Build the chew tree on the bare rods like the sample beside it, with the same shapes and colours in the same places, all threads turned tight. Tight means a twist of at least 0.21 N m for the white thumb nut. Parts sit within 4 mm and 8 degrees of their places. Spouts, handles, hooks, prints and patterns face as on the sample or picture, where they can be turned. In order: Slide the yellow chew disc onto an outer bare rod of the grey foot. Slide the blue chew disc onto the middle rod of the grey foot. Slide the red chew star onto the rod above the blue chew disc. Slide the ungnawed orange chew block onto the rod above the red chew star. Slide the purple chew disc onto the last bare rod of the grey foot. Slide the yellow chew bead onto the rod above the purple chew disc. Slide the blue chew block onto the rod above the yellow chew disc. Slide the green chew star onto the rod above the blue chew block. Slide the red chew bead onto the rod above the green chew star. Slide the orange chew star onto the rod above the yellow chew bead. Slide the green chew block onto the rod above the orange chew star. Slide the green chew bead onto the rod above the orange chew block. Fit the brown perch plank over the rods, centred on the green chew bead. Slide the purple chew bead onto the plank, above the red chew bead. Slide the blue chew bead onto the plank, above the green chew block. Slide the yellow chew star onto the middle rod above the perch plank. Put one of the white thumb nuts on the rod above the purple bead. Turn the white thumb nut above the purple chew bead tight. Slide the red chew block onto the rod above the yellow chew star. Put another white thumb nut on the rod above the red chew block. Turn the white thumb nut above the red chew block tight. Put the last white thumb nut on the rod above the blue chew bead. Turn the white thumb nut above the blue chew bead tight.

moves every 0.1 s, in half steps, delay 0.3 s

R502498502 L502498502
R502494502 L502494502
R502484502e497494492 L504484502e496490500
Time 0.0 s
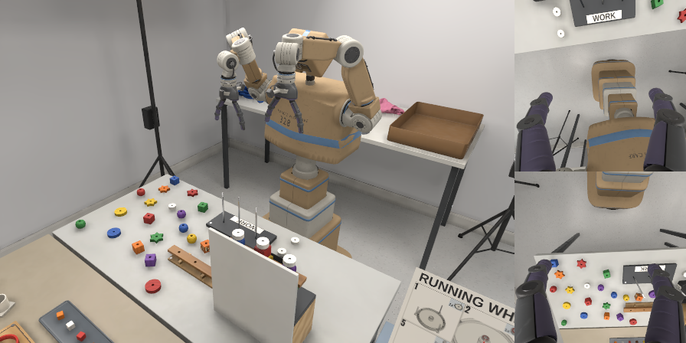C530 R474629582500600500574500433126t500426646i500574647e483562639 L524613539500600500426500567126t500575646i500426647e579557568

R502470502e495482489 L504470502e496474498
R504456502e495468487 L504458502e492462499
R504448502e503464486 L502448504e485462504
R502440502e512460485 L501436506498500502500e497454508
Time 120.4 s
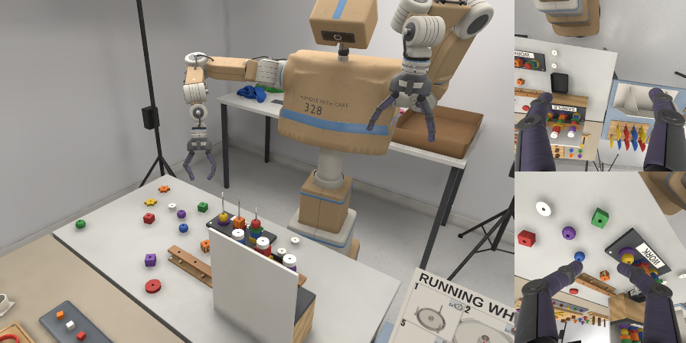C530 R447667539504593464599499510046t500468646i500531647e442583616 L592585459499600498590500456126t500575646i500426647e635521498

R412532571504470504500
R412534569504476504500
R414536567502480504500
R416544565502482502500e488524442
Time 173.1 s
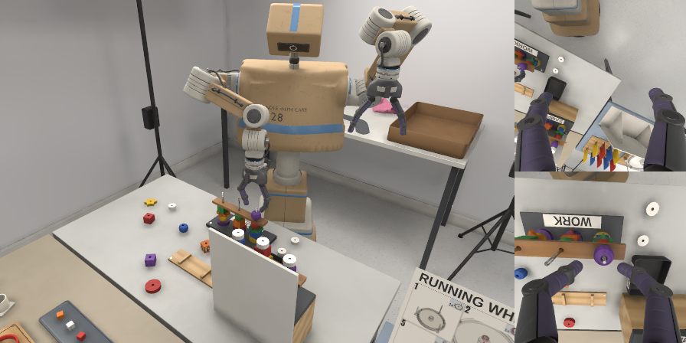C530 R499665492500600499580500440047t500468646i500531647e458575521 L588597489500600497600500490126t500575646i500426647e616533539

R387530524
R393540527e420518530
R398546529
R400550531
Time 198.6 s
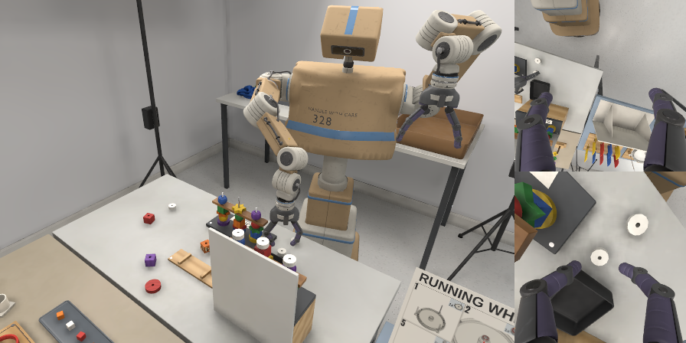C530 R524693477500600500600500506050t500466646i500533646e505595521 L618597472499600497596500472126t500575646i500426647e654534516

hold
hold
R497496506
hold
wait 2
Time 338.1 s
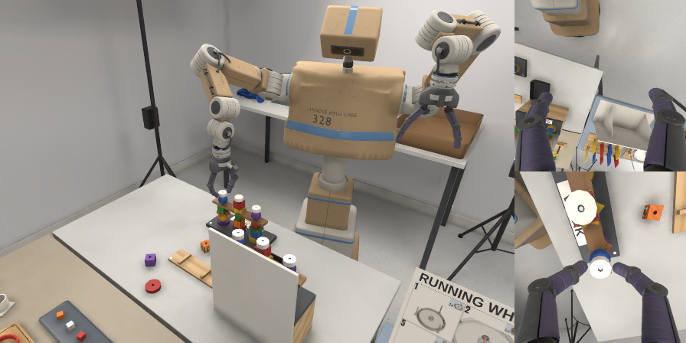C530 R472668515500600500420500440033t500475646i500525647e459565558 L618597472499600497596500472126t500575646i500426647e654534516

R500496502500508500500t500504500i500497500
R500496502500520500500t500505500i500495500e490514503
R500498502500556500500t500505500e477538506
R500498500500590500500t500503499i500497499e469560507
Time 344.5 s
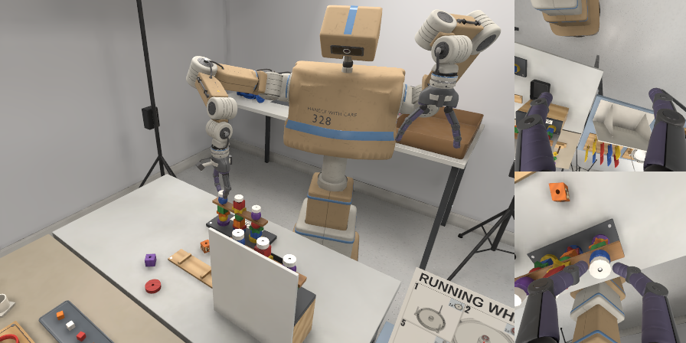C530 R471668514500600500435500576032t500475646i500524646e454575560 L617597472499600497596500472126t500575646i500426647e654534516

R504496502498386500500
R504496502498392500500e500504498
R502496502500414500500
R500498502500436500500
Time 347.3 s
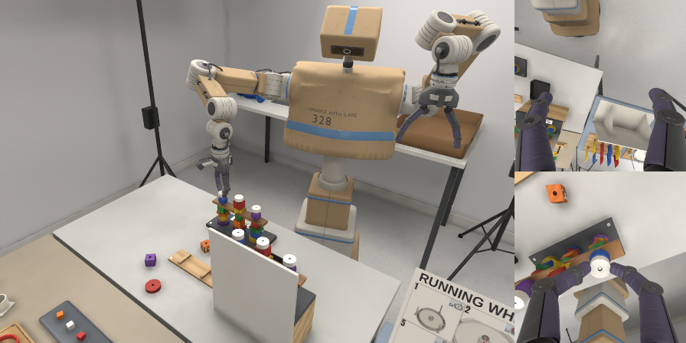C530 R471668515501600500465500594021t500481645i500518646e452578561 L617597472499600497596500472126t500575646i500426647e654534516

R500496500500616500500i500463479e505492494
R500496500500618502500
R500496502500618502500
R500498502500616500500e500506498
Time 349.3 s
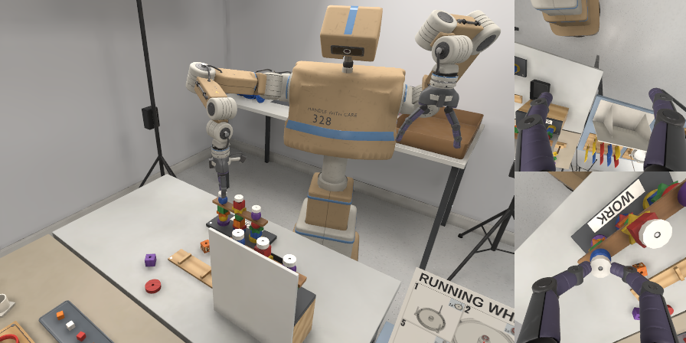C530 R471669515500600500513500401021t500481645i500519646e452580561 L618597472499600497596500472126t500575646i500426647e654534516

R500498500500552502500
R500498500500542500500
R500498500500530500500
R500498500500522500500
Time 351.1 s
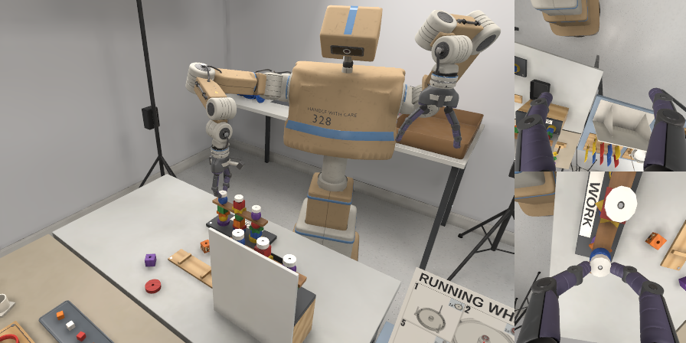C530 R471668515501600501459501409023t500480645i500520646e452580561 L617597472499600497596500472126t500575646i500426647e654534516

R485458506t500483500i500517500
R466448514t500488500i500513500e497470524
R433454523i500506500e492470539
R406466530e487484543
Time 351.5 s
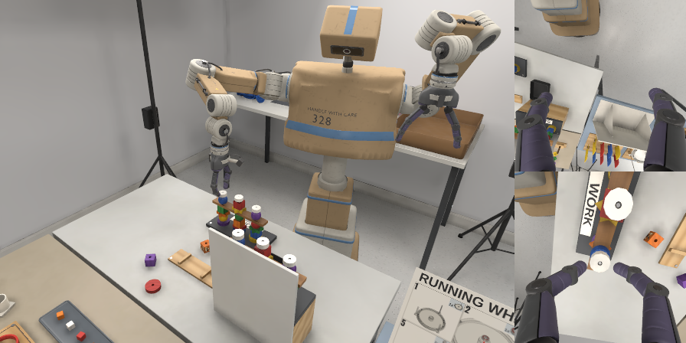C530 R470664515501600500459501409049t500466646i500532646e452577562 L617597472499600498596500472126t500575646i500426647e654534516

R392480533e486498541
R392488533
R408492528
R435494521
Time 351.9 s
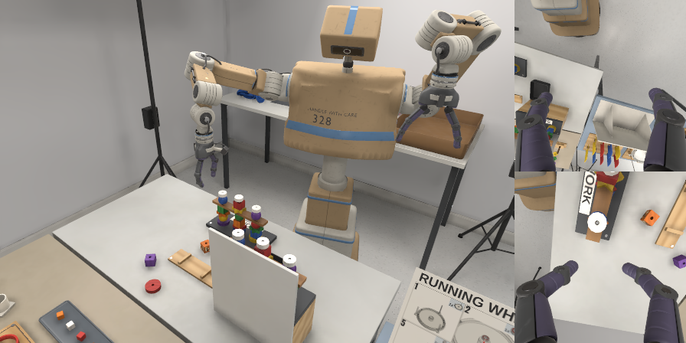C530 R453657520501600500459501409060t500462646i500538646e449573572 L617597472499600497596500472126t500575646i500426647e654534516

R466496512
hold
hold
hold
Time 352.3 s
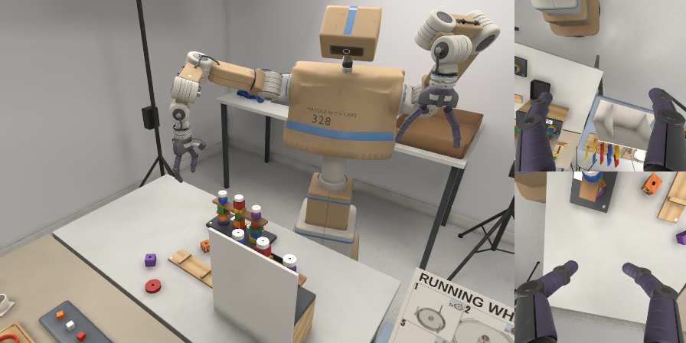C530 R438656525501600500459501409060t500462646i500538646e448574575 L617597472499600497596500472126t500575646i500426647e654534516

R502496500
hold
hold
hold
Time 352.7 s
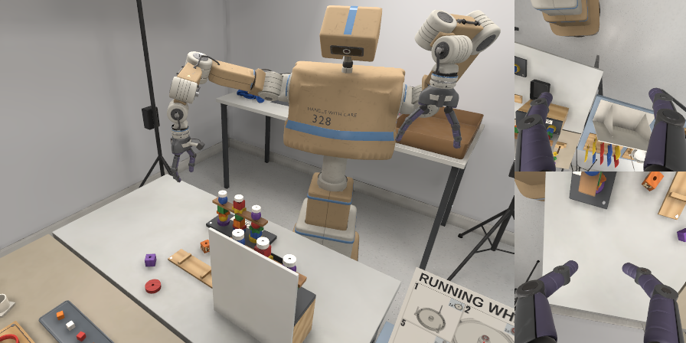C530 R438656525501600501459501409060t500462646i500538646e448574575 L617597472499600497596500472126t500575646i500426647e654534516

hold
hold
hold
hold
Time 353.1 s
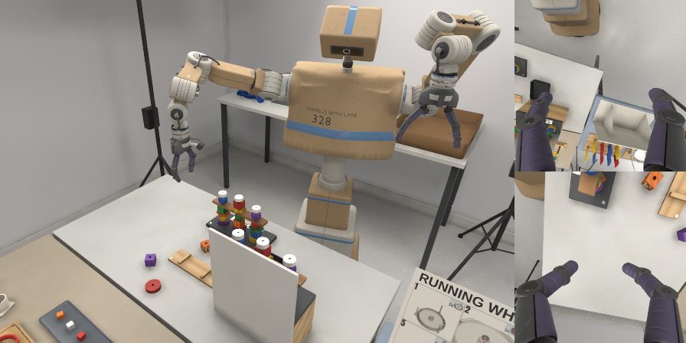C530 R437656525501600501459501409060t500462646i500538646e448574575 L617597472499600497596500472126t500575646i500426647e654534516

hold
hold
hold
hold
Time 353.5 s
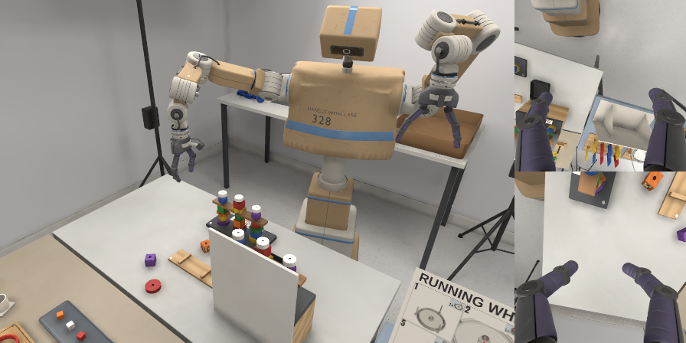C530 R437656525501600501459501409060t500462646i500538646e448574575 L617597472499600497596500472126t500575646i500426647e654534516

done
